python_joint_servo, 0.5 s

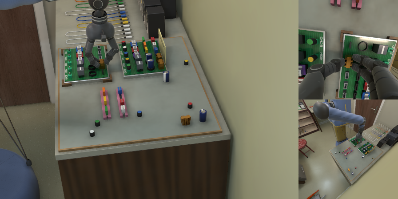R joints 109 20 -114 112 -68 12 -11, 662 1 59, -4 0 -100, -98 -20 4, 17, tips 0 -20 176, 15 21 178, -15 19 178. Torso joints 607. Base. Camera 878 -1715 1112, -1 81 -59, 100 0 -3
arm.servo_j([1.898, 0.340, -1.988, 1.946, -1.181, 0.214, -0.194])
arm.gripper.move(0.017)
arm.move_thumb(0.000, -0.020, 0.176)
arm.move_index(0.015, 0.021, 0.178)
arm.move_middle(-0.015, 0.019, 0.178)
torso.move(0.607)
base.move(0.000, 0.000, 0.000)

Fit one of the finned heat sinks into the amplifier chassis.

arm.servo_j([1.898, 0.340, -1.989, 1.947, -1.180, 0.211, -0.192])
arm.gripper.move(0.032)
arm.move_thumb(0.000, -0.027, 0.176)
arm.move_index(0.015, 0.027, 0.178)
arm.move_middle(-0.015, 0.027, 0.178)
